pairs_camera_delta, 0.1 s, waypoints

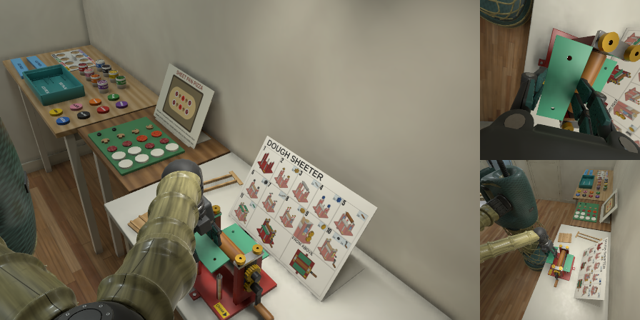R -93 210 964, 12 73 67, 78 -49 40, 55. Base. Camera 913, 3 -82 -58

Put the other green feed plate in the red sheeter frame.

position x=+6 y=+37 z=+28 rotation rx=-0.3 ry=+0.1 rz=-0.1 grip=-15 | base forward=+0 left=+0 turn_left=+0.0
